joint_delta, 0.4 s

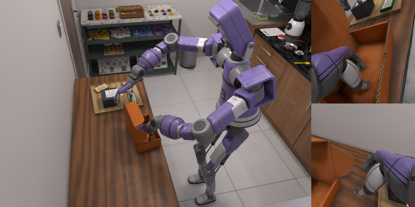R joints 93 45 -110 74 97 -17 29, 602 -185 971, 3 43 -90, 100 7 7, 60, tips 15 9 125, 21 84 126, 4 85 125, -13 85 121. L joints 77 25 -100 78 57 -37 27, 504 22 859, -6 4 -100, -75 65 7, 38, tips 15 -20 124, 21 -72 125, 4 -73 125, -13 -75 122. Torso joints 526. Base. Camera 668 978 2030, -17 -72 -67, -98 20 2

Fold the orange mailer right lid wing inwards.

R501491497490486509514501i500499500m500500500r500500500 L496496496490503500495503t500500500i500496501m500499500 B500500500
